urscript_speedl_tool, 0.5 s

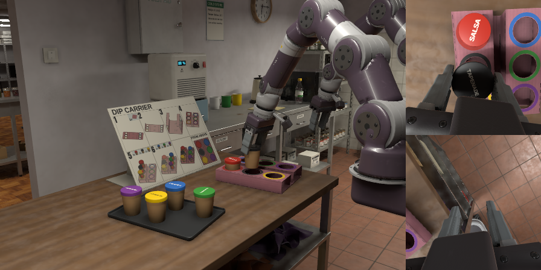R 447 292 1388, -14 95 27, 89 0 46, 40. L 160 318 1165, -23 95 23, 73 1 69, 58. Base. Camera 447, 0 23 97, 100 1 0

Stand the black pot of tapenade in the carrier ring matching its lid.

speedl(in_tool([0.000, 0.000, 0.000, 0.00, 0.00, 0.00]), a=5) # right
rq_move(148) # right
speedl(in_tool([0.002, 0.012, 0.008, -0.01, 0.00, 0.03]), a=5) # left
rq_move(112) # left
set_base([0.000, 0.000, 0.000])
